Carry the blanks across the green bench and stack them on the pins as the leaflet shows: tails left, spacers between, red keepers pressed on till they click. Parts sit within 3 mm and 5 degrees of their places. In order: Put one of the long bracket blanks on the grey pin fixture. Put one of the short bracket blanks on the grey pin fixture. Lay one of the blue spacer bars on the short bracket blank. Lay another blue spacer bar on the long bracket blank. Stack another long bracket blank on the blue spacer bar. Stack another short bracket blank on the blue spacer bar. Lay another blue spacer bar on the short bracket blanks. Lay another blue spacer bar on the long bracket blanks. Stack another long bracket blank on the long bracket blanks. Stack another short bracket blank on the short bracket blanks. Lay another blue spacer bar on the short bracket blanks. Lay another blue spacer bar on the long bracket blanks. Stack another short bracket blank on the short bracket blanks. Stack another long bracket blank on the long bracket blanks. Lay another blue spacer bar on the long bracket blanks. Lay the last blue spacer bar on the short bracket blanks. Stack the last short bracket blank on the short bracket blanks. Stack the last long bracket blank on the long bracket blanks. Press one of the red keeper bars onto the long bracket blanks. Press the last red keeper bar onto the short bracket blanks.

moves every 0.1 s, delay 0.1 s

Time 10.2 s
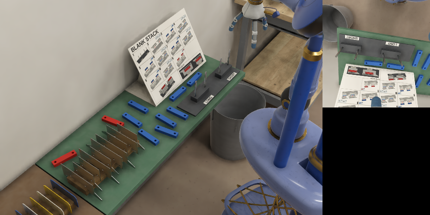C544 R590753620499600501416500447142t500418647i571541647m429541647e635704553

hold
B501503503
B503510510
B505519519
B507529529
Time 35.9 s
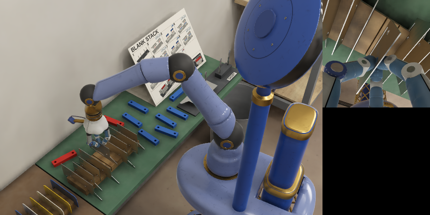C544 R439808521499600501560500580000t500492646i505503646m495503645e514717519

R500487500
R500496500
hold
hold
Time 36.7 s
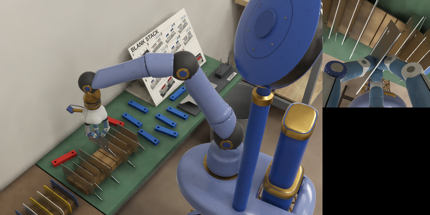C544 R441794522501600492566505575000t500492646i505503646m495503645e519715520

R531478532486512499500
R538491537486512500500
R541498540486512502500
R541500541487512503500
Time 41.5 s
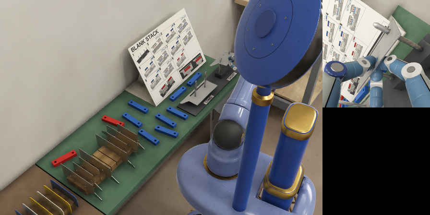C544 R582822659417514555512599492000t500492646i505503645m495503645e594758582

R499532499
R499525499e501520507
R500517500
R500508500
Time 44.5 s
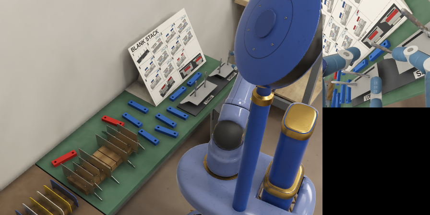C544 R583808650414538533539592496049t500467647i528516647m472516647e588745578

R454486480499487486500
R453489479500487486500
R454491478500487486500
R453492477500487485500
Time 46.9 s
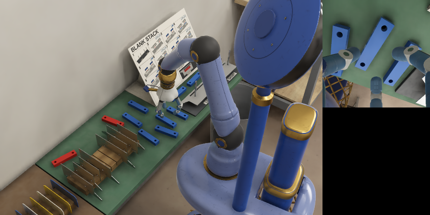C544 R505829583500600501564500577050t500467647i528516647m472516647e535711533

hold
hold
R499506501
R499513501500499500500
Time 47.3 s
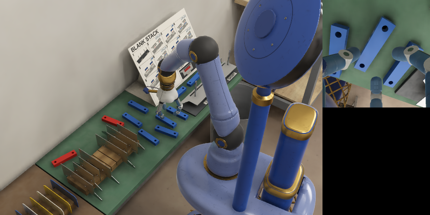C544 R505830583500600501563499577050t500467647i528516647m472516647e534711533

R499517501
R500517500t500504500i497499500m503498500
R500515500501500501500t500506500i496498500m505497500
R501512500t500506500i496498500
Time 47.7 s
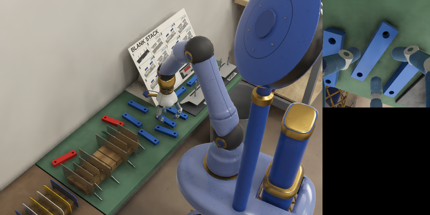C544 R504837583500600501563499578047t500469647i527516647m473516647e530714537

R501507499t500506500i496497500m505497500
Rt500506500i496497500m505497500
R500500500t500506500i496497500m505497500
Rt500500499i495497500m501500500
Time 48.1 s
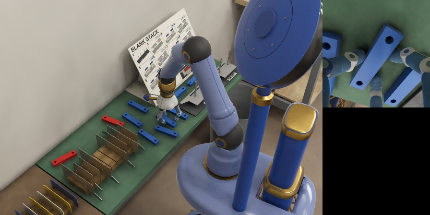C544 R505840583500600501562499578036t500475647i523513647m478513647e529714538

Rt500500499
Ri494497499
Rt500503499i497498499m503497499
Rt500508497i494495496m509494496
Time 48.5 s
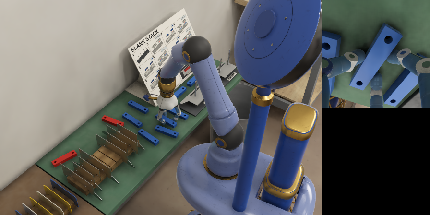C544 R504840583500600501562499578033t500474647i519512647m479513647e529714538

Rt500512495i490493494m513492494
Rt500513495i488491494m513492494
R500498500i489492495
R500490500i494493496m506492496
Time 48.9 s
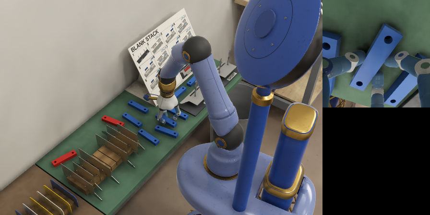C544 R504840583500600501562499578022t500476646i512511644m488511644e529714538

R500481500i497493498m502493498
R500475500i498492497m501493498
R500474500
R500483500i498491497m501492498
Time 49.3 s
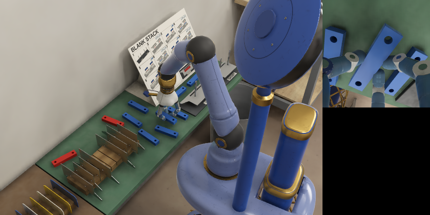C544 R505833583500600502562499578020t500475647i511511644m489510643e533712534

hold
Ri499491498m500491498
hold
R500498500
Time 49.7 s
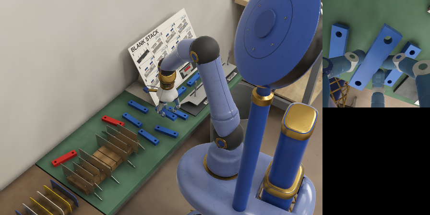C544 R505829583500600501563499578020t500475647i511510644m489510643e535710532

R500488501500496500500
R501477502499491500500i500491498m499492498
R506466508499486500500
R512461516499483499500
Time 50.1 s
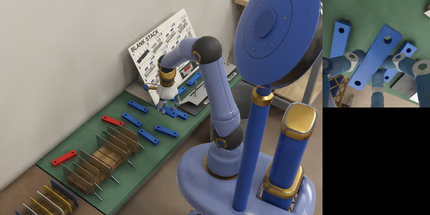C544 R505822584500600501555500583021t500475647i511510644m488509643e540708529

R521467526499482499500t500514494i501490498m499492499
R529476535499481499500
R532482539499480500500
R533486540500480500500i502490498m498491499
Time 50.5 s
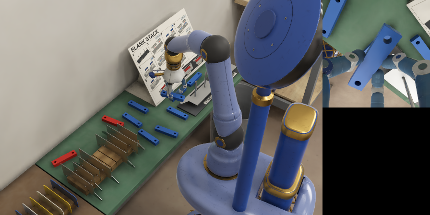C544 R513810594500600500533500594021t500475647i512509644m488509643e543708530

R534488540500481499500
R534488540500481499500
R534489540500481499500
R534490540500480499500
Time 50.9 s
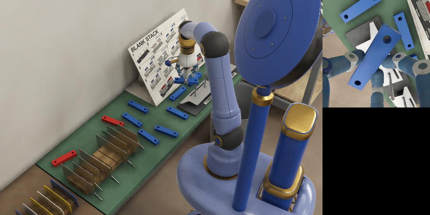C544 R528804611501600499504501600021t500474647i512509644m488509644e544710539

R533491540500480500500
R533492540500481500500t500514495i494495497m505495497
R534493541500481500500
R535495541500480499500
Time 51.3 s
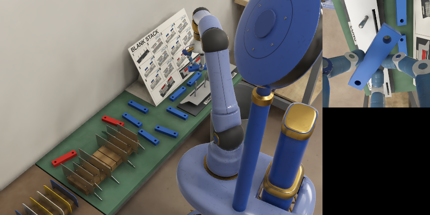C544 R543799629501600499475501597021t500474647i512509644m489509644e545716552

R535496541501480499500t500512495i496492496m504493496
R534496540501481500500
R534496540500481500500
R534499541500481500500
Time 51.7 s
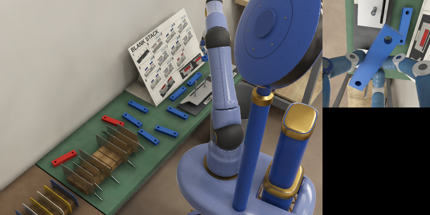C544 R558797647502600499448502585020t500475647i511510643m490510643e551726567

R532505539501481500500
R528511534501482500500
R518517522501486500500i496492497m503493498
R507520510501490500500
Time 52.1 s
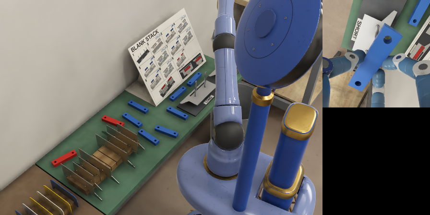C544 R572798663503600499426503567020t500475647i511510643m490510643e560745584

R501513503501495499500
hold
hold
hold
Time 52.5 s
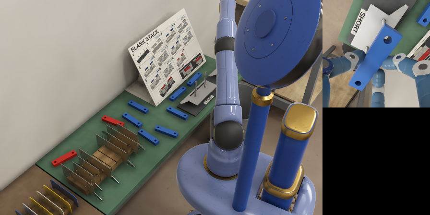C544 R573804666504600500420503560020t500475647i511510643m489510643e562749586

Ri496491497m503492497
hold
R500502500499500499500
R499507500498500498500
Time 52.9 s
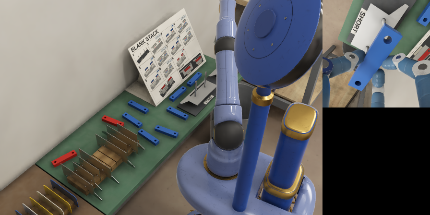C544 R573804666504600500420503560020t500475647i511510644m489510643e562748586

R498511500498500497500
R499512500
R499512500
R499515500
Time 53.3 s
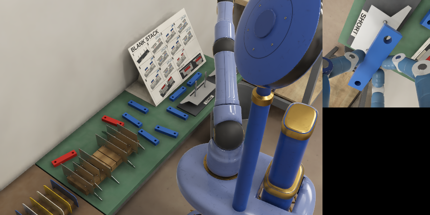C544 R573808666507600497420507560020t500475647i511510644m489510643e560751587

R499522500
R499529499
R500533499
R500532499t500514495i498491497m503492498
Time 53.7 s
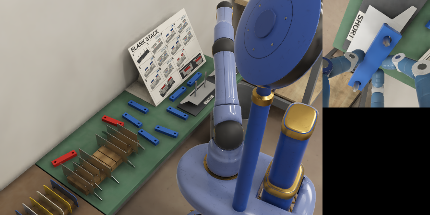C544 R573818666507600497420507560020t500474647i511509644m489509643e560751587

R499527499
R499520499
R499512499
hold
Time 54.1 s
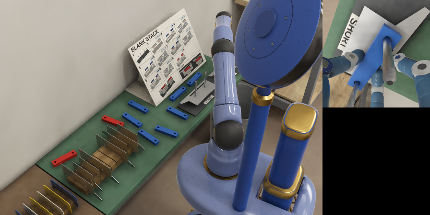C544 R573830666507600497420507560020t500474647i511509644m489509644e559753588

R499501499
hold
hold
R499499500t500507498i499496499m501496499
R499498500t500501500i499500500m501500500
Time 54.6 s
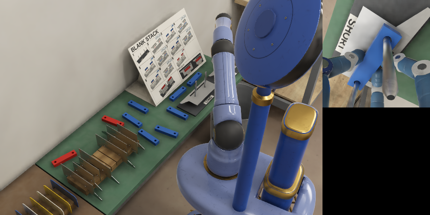C544 R573831666507600498420507560020t500474647i511509644m489509644e559754588

R499498499t500499500i501501500m499501500
Rt500499499i502501500m498501500
Rt500498499i503501500m498501500
R500499500t500498499i503501500m497501500
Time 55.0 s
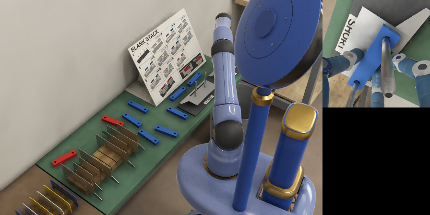C544 R573830666507600498420507560024t500472647i512511644m487510644e559754588

Rt500493499i511505501m489505501
Rt500495500i512505502m488505502
Rt500498500i511504502m489504502
R500498500t500502500i507502502
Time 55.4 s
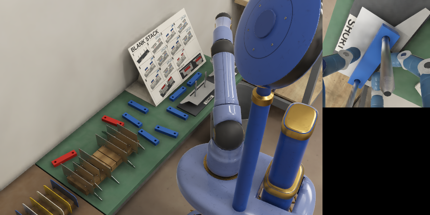C544 R573830666507600498420507560039t500466646i520514645m479514645e559754588

R500489500t500502500i504501501
R500477500m498501500
R501463500
R500454500499501500500t500502500i499499500m501499500
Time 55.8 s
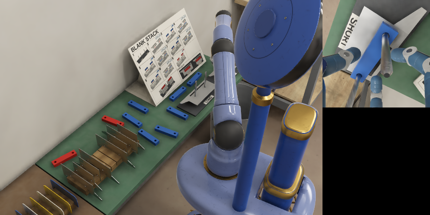C544 R573825666507600498420507560046t500468647i527516646m473516646e559752587

R498450499500505500500t500504499i496497499m505497499
R495453494500509500500t500502500i499499500m501499500
R485465481501514501500
R475480469501517501500
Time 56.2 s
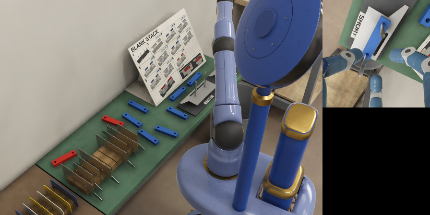C544 R572805665507600498425507565041t500471646i525514646m476514646e560748586

R469488461501518500500
R469492460501519500500
R469494460501519501500
R468495460501519501500
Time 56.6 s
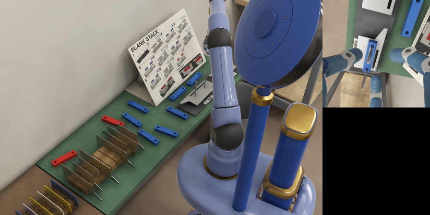C544 R560799649505600499445504583043t500470647i525515646m474515646e551728570

R468495460501518500500
R468496461500518500500
R468497461500519501500
R469499461501519501500
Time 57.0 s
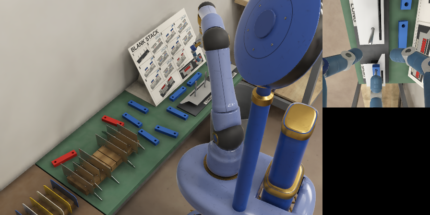C544 R546797632504600500470501595043t500470647i525515646m474515646e546716553

R469501460501518500500
R468503460501518500500
R469507461501519501500
R470511463501519501500
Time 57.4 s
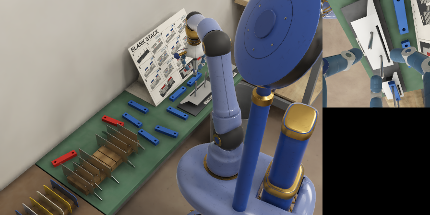C544 R533798615503600502498498600043t500470647i525515646m474515646e545710538

R474521467501519501500
R478532472501519500500
R482539478501518501500
R487543483501518501500
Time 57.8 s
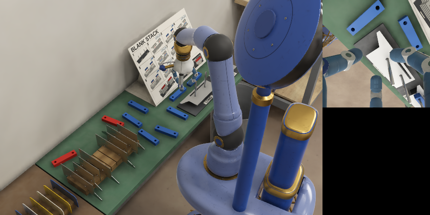C544 R521807600503600504527496596043t500470647i525515646m474515646e545708531

R492545488501518501500
R496542493502516501500
R499531497502511501500
R500519499501507501500
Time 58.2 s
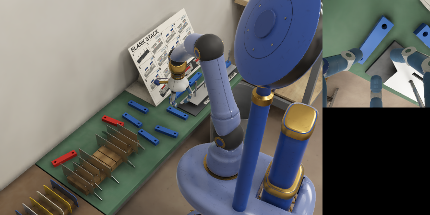C544 R517828595503600505553494585043t500470647i525515646m474515646e536711537

R500509500
R500503501500501500500
hold
R500499500
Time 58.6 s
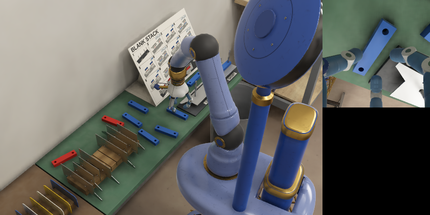C544 R517832595503600505557494582043t500470647i525515646m474515646e535712538

hold
hold
R500508500
R501517499t500503500i498499500m502499500
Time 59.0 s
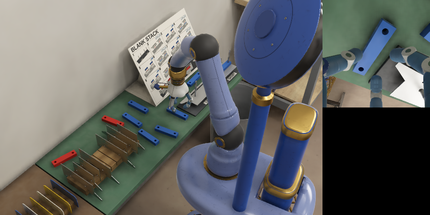C544 R517832595503600505557494582043t500470647i525515646m474515646e535712538

R501519499t500505500i496498500m504498500
R500515499t500505500
R500509500t500505500i496498500m504498500
Rt500505500i496497500m504498500
